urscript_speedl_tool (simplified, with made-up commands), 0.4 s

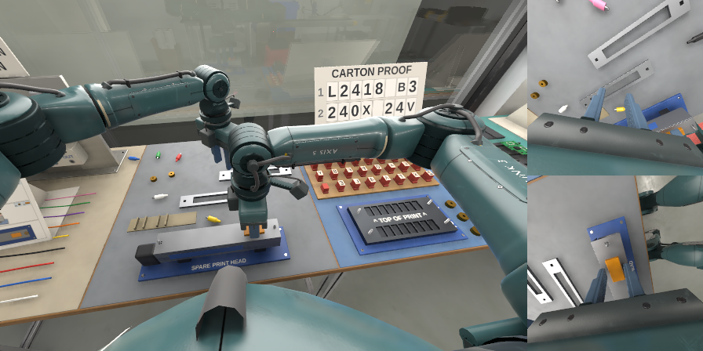R -21 399 244, 0 100 -1, 8 -1 -100, 31. L -110 375 430, -1 100 -1, 79 0 -61, 35. Base. Head -8 45. Camera 1299, 0 71 71, 100 0 0

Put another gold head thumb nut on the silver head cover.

right: speedl(in_tool([0.115, -0.001, -0.054, 0.00, 0.01, 1.20]), a=5)
right: rq_move(177)
left: speedl(in_tool([0.000, 0.000, 0.000, 0.00, 0.00, 0.00]), a=5)
left: rq_move(174)
set_base([0.000, 0.000, 0.000])
set_head([0.00, 0.00])
